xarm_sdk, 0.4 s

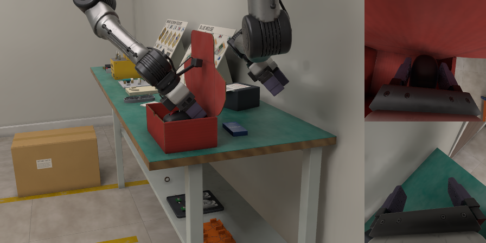R 285 -45 126, 48 -47 -74, -71 -71 0, 94. L -11 -65 86, 64 -8 -77, -12 -99 0, 59. Base. Camera -491 -1083 395, 38 88 -28, 91 -40 -3
right.set_servo_cartesian([285.3, -45.1, 125.6, -180.0, -42.2, -45.0])
right.set_gripper_position(850)
left.set_servo_cartesian([-11.2, -64.9, 86.4, 179.8, -40.1, -6.9])
left.set_gripper_position(533)
base.move(0.0, 0.0, 0.0)

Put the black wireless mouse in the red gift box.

right.set_servo_cartesian([285.4, -45.1, 125.6, -180.0, -42.2, -45.0])
left.set_servo_cartesian([-10.9, -64.7, 39.4, 179.8, -39.9, -7.0])
left.set_gripper_position(452)
base.move(0.0, -0.2, 0.0)
